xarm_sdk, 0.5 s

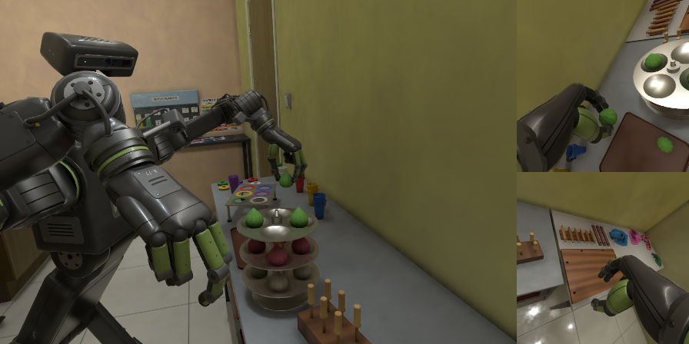R 421 -362 272, 0 1 -100, 94 -34 0, 43, tips 15 17 125, 24 76 125, 6 76 125, -10 40 66, -22 39 59. L 451 182 239, 0 0 -100, -99 17 0, 30, tips 15 -23 124, 23 -68 125, 7 -67 126, -10 -40 63, -21 -39 57. Base. Camera 582 -655 479, -24 94 -25, 97 23 -7
right.set_servo_cartesian([421.4, -362.4, 272.0, -179.9, -0.4, 69.9])
right.set_gripper_position(384)
right.move_thumb(14.6, 17.3, 124.6)
right.move_index(23.8, 75.8, 125.0)
right.move_middle(6.2, 75.7, 125.3)
right.move_ring(-9.5, 40.2, 65.9)
right.move_little(-21.5, 39.1, 59.5)
left.set_servo_cartesian([450.7, 181.6, 239.5, -179.9, 0.2, -99.8])
left.set_gripper_position(266)
left.move_thumb(14.8, -22.7, 123.9)
left.move_index(23.4, -68.1, 125.4)
left.move_middle(6.6, -67.2, 125.7)
left.move_ring(-9.5, -40.1, 62.8)
left.move_little(-21.2, -39.2, 56.7)
base.move(0.0, 0.0, 0.0)

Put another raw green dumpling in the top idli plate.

right.set_servo_cartesian([421.3, -363.2, 271.3, -179.9, -0.4, 69.9])
right.set_gripper_position(386)
right.move_thumb(14.7, 18.0, 124.7)
right.move_index(23.8, 75.9, 125.0)
right.move_middle(6.1, 75.2, 125.2)
right.move_little(-21.2, 39.2, 58.9)
left.set_servo_cartesian([446.7, 63.8, 237.3, -180.2, -0.2, -99.8])
left.set_gripper_position(137)
left.move_thumb(14.9, -25.5, 123.4)
left.move_index(24.1, -67.4, 124.7)
left.move_middle(6.5, -65.8, 125.3)
left.move_ring(-9.6, -40.2, 62.6)
left.move_little(-21.0, -39.1, 56.6)
base.move(-0.1, 0.1, 0.0)
